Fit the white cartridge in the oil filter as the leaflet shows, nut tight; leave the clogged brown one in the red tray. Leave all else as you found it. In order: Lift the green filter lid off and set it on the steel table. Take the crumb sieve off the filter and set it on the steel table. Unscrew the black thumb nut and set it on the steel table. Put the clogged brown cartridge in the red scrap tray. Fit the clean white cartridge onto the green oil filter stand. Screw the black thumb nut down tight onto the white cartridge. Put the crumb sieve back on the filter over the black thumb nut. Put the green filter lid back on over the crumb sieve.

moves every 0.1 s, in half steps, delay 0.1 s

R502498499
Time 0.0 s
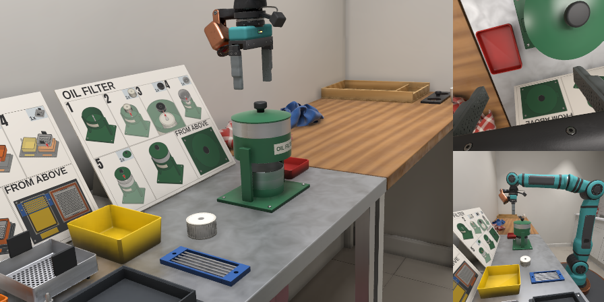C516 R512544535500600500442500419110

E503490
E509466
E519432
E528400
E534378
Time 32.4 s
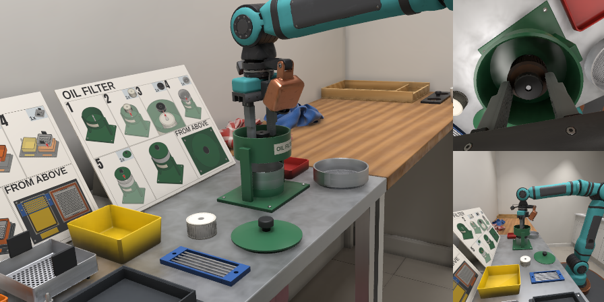C516 R514569511500600500582500557044

R501498498500590500500
R501498498500624500500
R503498499500638500500
R502496498500642502500
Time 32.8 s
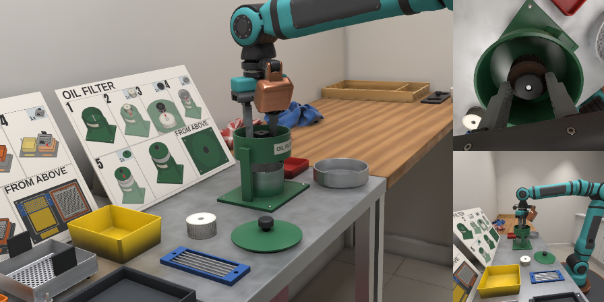C516 R514569511500600500599500511044

R502496500500644502500
R502498500500644502500
R502498499500644500500
R502498499500644500500
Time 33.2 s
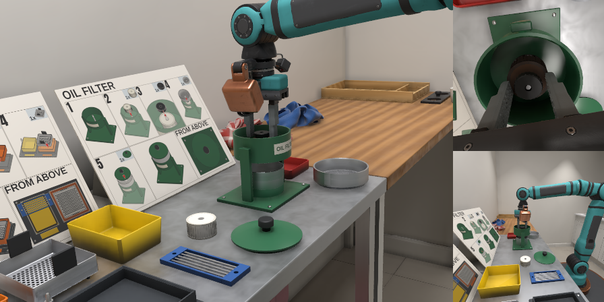C516 R514569511500600500575500434044

R501498499500642500500
R501498498500642500500
R501498498500642500500
R502498498502644500500
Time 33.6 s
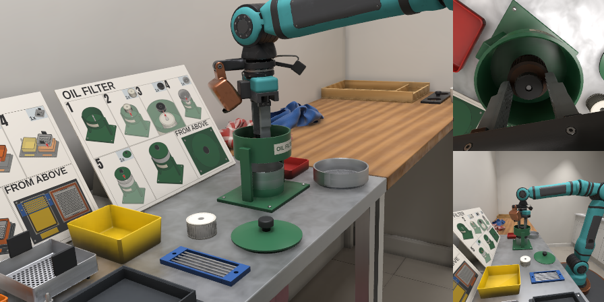C516 R514569511500600500502500400044

R502498498502644500500
R501498498502644499500
R501498497500642500500
R502498499500642500500
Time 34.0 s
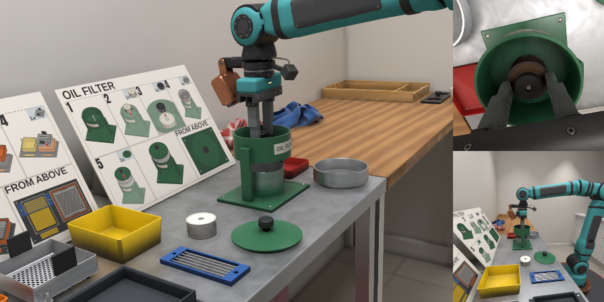C516 R515569511500600500428500431044

R501498498500642500500
R503498499500644500500
R500498498500644500500
R502498500500644500500
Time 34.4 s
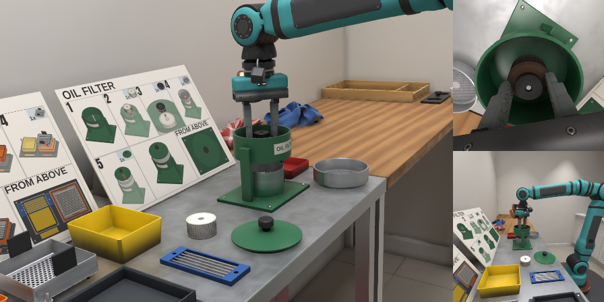C516 R515569511500600500400500506044

R500498500500642500500
R502498499502642499500
R502498499502642499500
R501498499500644500500
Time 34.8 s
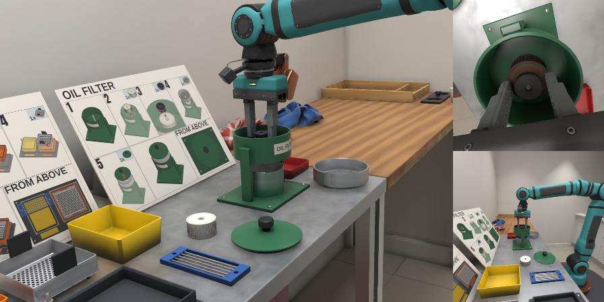C516 R515569511500600500437500578044

R501498498500644500500
R501498498498644499500
R500498498498634500500
R502498498500596500500
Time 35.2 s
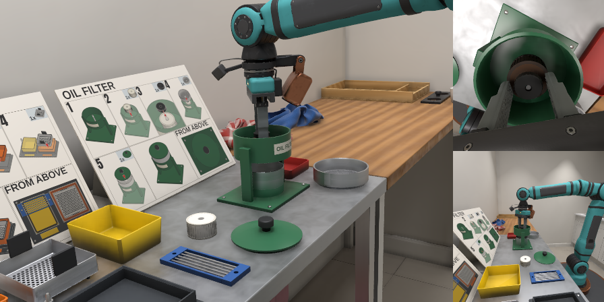C516 R515569511500600500515500599044

R502498500500552500500
hold
R502498499500504500460
R502498499500500500460
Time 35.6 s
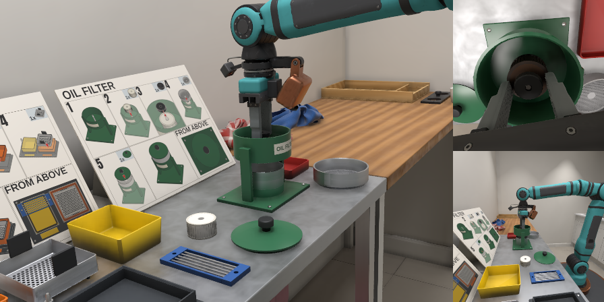C516 R515569511500600500546500589044

R501496497500500500465
hold
R502496499500492500500
R502496499500454500500
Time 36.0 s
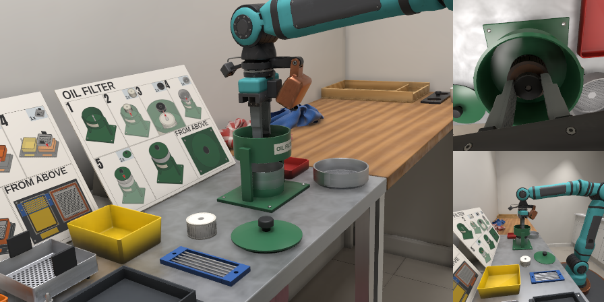C516 R514569511500600500545500589032

R502496499500410500500
R502496499500376500500
R501496498500362500500
R502496498500358500500
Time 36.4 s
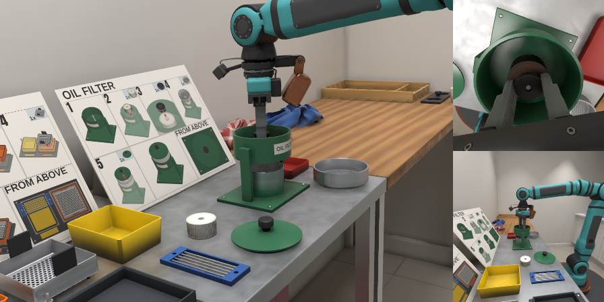C516 R514569511500600500477500597032

R502496498500356500500
R501496498500356500500
R501496498500356500500
R501496499500356500500
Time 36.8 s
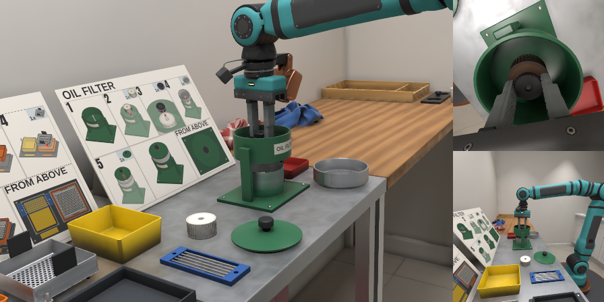C516 R514569511500600500418500558032

R502496499500356500500
R502496499500358500500
R502496498500358500500
R502496498500358498500
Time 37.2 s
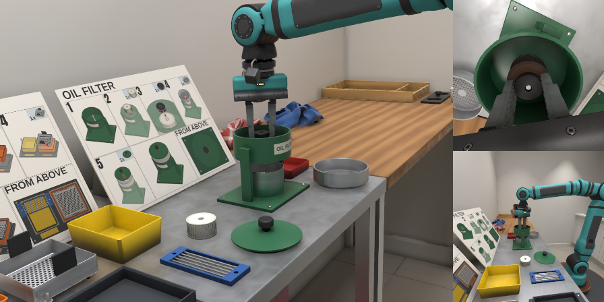C516 R514569511499600500405500469032

R502496498500356498500
R501496498501356498500
R501496498500356500500
R501496499500356500500
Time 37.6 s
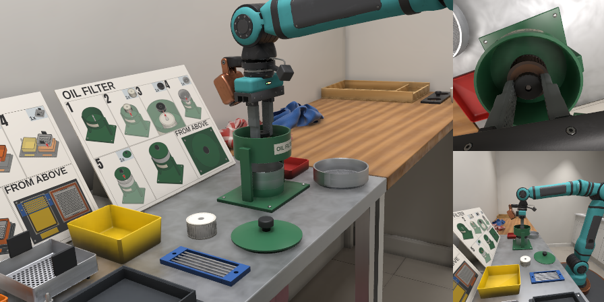C516 R514568511500600500459500409032

R502496499500358500500
R502496499500358500500
R502496498500358500500
R502496498500356500500
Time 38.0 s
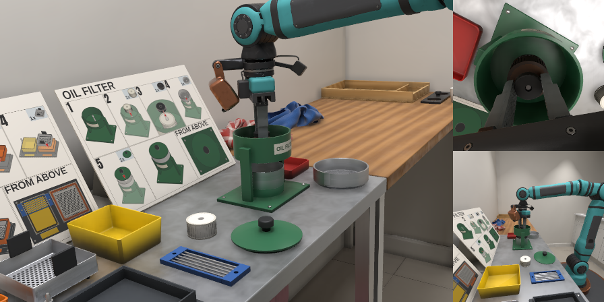C516 R514568511500600500529500404032

R502496499500356500500
R501496498500356500500
R501496498500356500500
R502496499500358500500
